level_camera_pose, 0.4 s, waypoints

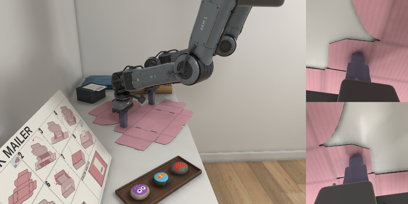R -4 520 1210, 0 100 -1, 44 1 90, 0. L -127 520 959, 0 100 0, 44 0 90, 0. Base. Camera 535, 0 39 92, 100 -1 0
R499630552500600499544501590000 L468630490500600500544500590000 B500500500

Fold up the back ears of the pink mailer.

R501625556500600500544500590000 L467624486500600500544500590000
